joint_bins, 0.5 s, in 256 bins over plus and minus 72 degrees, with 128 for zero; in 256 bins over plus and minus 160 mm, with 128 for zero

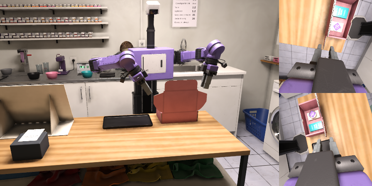R joints 90 47 102 78 -40 -94 -18, 608 -189 1056, 11 53 -84, 98 -22 -1, 28. L joints 100 11 95 35 -36 -122 -29, 657 125 1076, -4 -20 -98, -99 13 1, 28. Torso joints 747. Base. Camera 1702 -527 1384, -93 24 -28, 26 97 -1

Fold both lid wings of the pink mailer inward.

125 125 125 128 124 136 126 76 124 130 124 133 125 136 125 76 128 128 128 128
